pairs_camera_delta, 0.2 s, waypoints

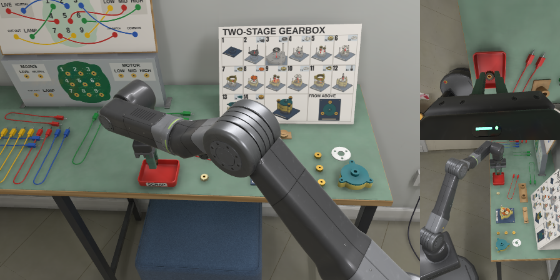R -159 58 1073, 8 69 71, 5 -72 69, 21. Base. Camera 861, -8 -70 -71

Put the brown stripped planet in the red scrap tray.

position x=-2 y=+15 z=+16 rotation rx=+0.0 ry=+0.0 rz=+0.1 grip=-21 | base forward=+0 left=+0 turn_left=+0.0
